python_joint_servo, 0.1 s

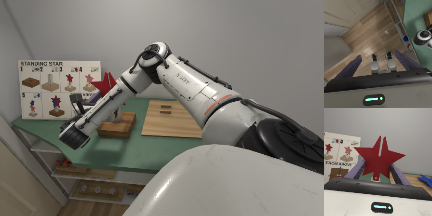R joints 101 34 -130 96 29 -115 -49, 569 -440 185, 41 -91 -4, -91 -41 0, 89. L joints 119 12 -88 77 117 -104 69, 440 24 302, 0 0 -100, 0 -100 0, 128. Torso joints 344. Base. Head -60 35. Camera 114 -76 491, 41 -71 -57, -86 -50 0
right.servo_j([1.761, 0.593, -2.274, 1.682, 0.508, -2.009, -0.863])
right.gripper.move(0.089)
left.servo_j([2.085, 0.212, -1.537, 1.341, 2.039, -1.813, 1.196])
left.gripper.move(0.128)
torso.move(0.344)
base.move(0.000, 0.000, 0.000)
head.move(-1.045, 0.610)

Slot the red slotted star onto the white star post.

right.servo_j([1.779, 0.547, -2.348, 1.675, 0.548, -2.010, -0.801])
right.gripper.move(0.079)
left.servo_j([2.086, 0.213, -1.536, 1.340, 2.039, -1.813, 1.196])
head.move(-1.042, 0.611)
